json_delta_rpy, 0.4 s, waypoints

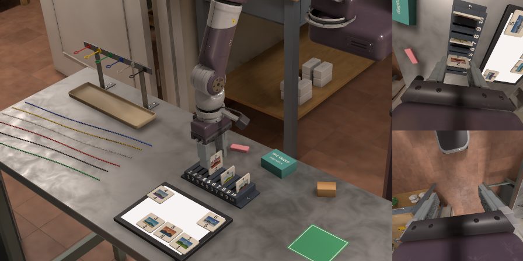R 349 12 285, 0 0 -100, 0 100 0, 94. L 116 605 77, 1 0 -100, 0 100 0, 50. Camera -785 1543 1043, 59 -58 -56, -73 -68 -7

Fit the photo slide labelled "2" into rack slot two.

{"right": {"position": {"x": 1.1, "y": 0.0, "z": -0.4}, "rotation": {"roll": 0.1, "pitch": 0.0, "yaw": 0.0}}, "left": {"position": {"x": 38.1, "y": -0.7, "z": -5.5}, "rotation": {"roll": 0.0, "pitch": 0.0, "yaw": -0.1}, "grip": 0.48}}
